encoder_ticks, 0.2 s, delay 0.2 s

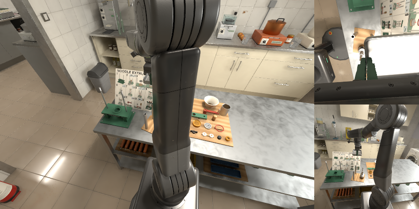R joints -33 19 85 0 76 -56, 458 175 363, 0 -1 -100, 100 -2 0, 2. Torso joints 538. Base. Head 13 45. Camera -90 20 762, 69 16 -71, 23 -97 0
1678,2264,3015,2043,2918,1406,2,538,0,0,2048,2199,2559

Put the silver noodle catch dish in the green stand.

1478,2250,3036,2046,2904,1599,0,538,0,0,2048,2199,2559
